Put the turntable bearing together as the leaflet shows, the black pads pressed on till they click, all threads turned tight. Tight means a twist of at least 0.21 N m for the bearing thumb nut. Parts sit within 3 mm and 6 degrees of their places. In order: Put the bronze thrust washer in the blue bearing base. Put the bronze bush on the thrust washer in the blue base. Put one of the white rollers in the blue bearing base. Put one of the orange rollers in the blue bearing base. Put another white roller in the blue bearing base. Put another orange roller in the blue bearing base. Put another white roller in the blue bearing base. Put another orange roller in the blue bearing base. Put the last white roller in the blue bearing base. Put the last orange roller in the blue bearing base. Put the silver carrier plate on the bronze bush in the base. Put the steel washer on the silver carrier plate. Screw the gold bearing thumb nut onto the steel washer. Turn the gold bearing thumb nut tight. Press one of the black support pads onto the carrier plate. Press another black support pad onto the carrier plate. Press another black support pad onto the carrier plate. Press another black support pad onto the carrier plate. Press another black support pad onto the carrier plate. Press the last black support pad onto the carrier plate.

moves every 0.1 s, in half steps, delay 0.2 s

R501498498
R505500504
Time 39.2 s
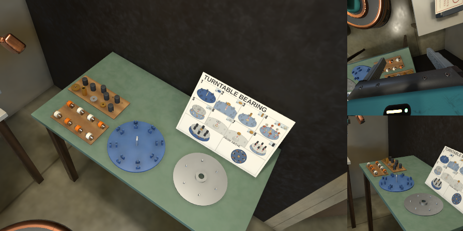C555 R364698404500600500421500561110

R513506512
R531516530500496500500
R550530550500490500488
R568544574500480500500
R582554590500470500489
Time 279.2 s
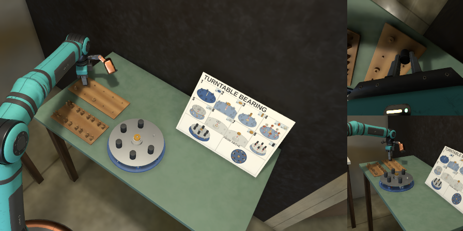C555 R427759472500600500481500598024

R501466498
R501432498
R506406493500502500500
R524386476500504500500
R550388456498508501500
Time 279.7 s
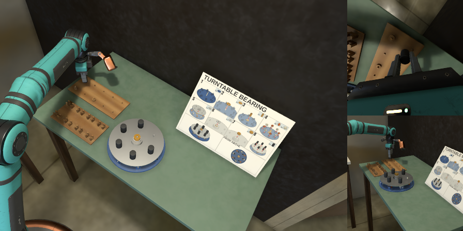C555 R427752472500600500481500598024

R581418428499510502500
R603458409500512500500
R617486398500514500500
R620496395499514498500
R622498396499514498500
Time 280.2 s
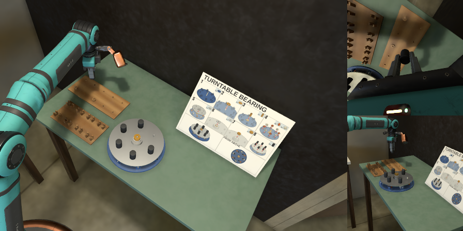C555 R443734458499600501489499599024

R620498393499514498500
R620498393498514499500
R622498394498514499500
R622500394498514499500
R622498394501514498500
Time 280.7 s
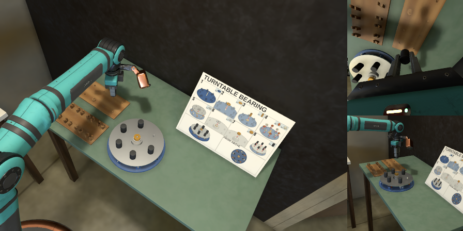C555 R467734437499600500499500600024

R620498393501514498500
R620498395499514498500
R622500396499512498500
R617506398499510498500
R598528414499508498500
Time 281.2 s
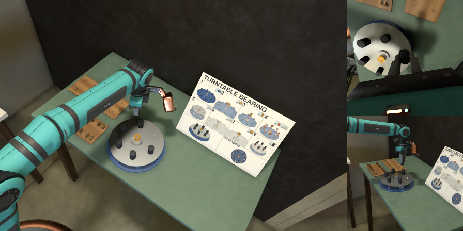C555 R497734411499600500511500599024

R572552438
R541560466
R517548484
R502526494
hold
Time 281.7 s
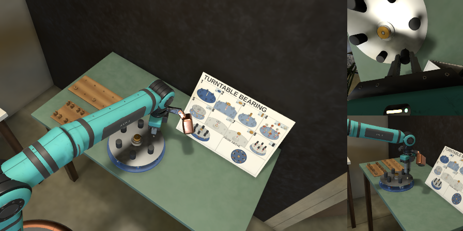C555 R515743396499600500515500599024

R498500499
hold
hold
hold
hold
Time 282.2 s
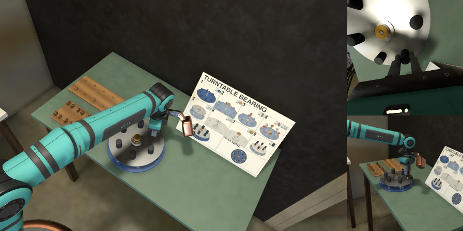C555 R515745396500600500515500599024

R496498501
hold
hold
hold
hold
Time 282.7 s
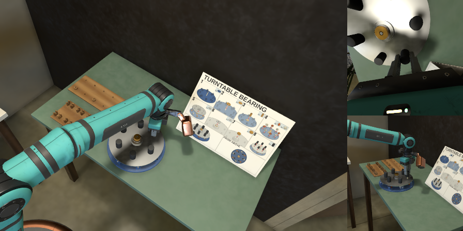C555 R515745396500600500515500599024

hold
hold
hold
hold
R500502500
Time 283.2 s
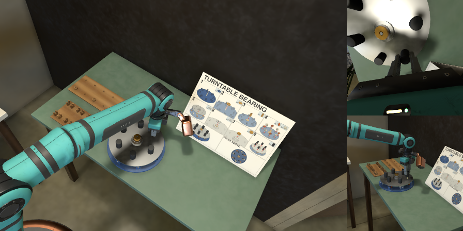C555 R515745396500600500515500599024

R500506500
R500510500
R501512498
R501514498
R498516499
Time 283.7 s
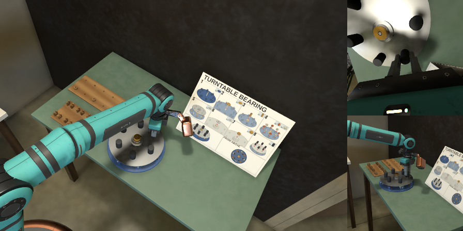C555 R515747396500600500515500599024

R498514499
R498514499
R498512499
R498512499
R498516499
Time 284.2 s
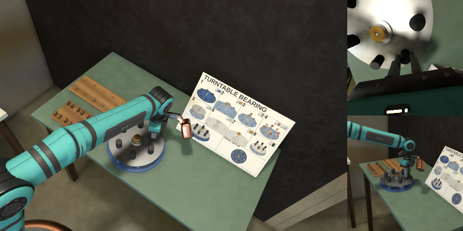C555 R515750396500600500515500599024

R498518499
hold
R498514499
R498508499
R498502499
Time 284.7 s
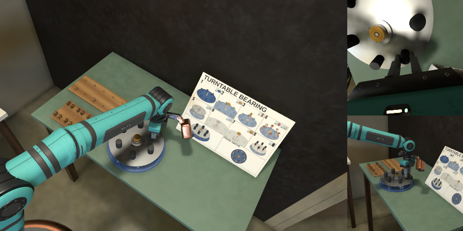C555 R515751396500600500515500599024

R498498499
R498496499
hold
hold
R498496499500500500517
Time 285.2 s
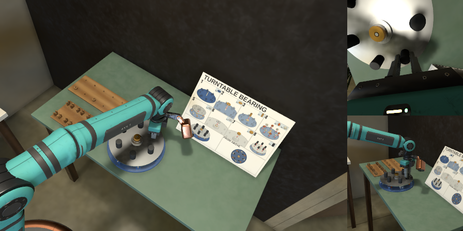C555 R515751396500600500515500599024

hold
hold
R499496498
hold
hold
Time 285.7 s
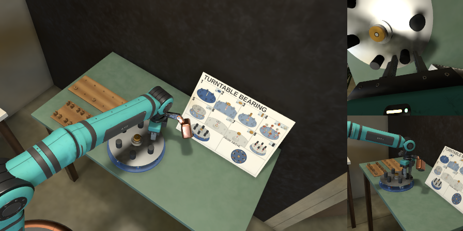C555 R515750396500600500515500599041

hold
R498488499
R498474499
R498450499
R499428498500500500519
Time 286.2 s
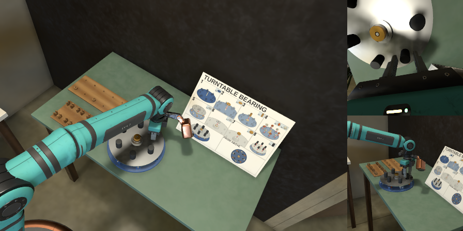C555 R515749396500600500515500599041

R494406492
R487394486500500500540
R475390472500500500532
R467398461500500500529
R461410455
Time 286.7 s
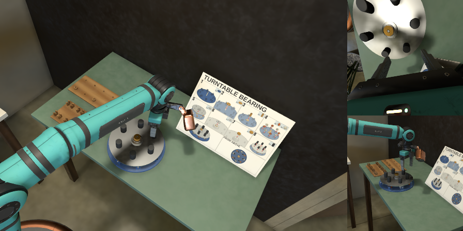C555 R514731395500600500515500599091

R461428455
R469450464
R478468475
R487482486499500502500
hold
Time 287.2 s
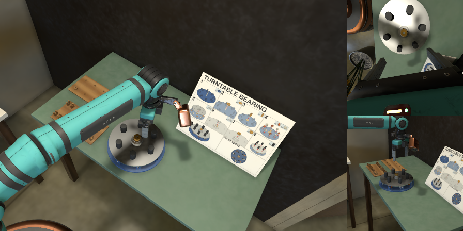C555 R506714386500600500515500599110

hold
hold
hold
hold
hold
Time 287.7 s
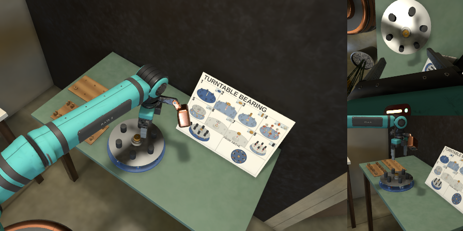C555 R505713385500600500515500599110

hold
hold
hold
hold
hold
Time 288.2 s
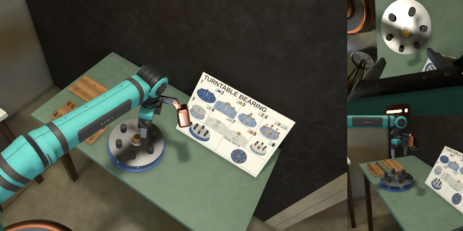C555 R505713385500600500515500599110

hold
hold
hold
hold
hold
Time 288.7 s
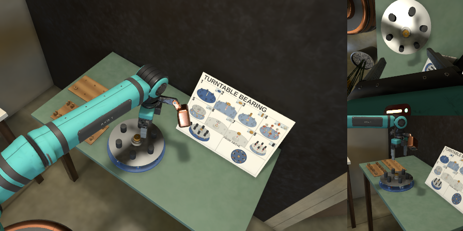C555 R505713385500600500515500599110

done
